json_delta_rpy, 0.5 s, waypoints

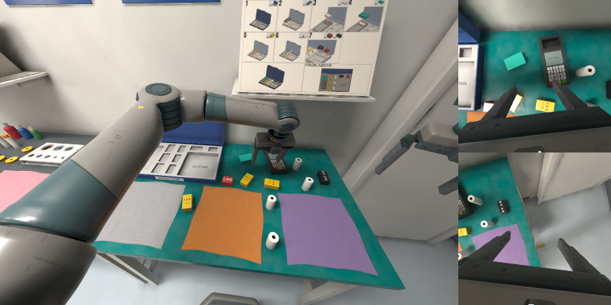R 478 -472 209, 15 -7 -99, -42 -91 0, 128. L 646 -98 91, 32 5 -94, 15 -99 0, 96. Base. Head 6 40. Camera 139 6 549, 76 8 -65, 11 -99 0

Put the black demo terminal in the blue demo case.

{"right": {"position": {"x": 0.2, "y": -0.3, "z": 0.2}}, "left": {"position": {"x": 21.6, "y": -73.8, "z": -14.5}, "rotation": {"roll": 0.1, "pitch": -0.9, "yaw": 1.0}}, "base": {"forward": 0.1, "left": 0.1, "turn_left": 0.0}, "head": {"pan": -0.1, "tilt": -0.1}}
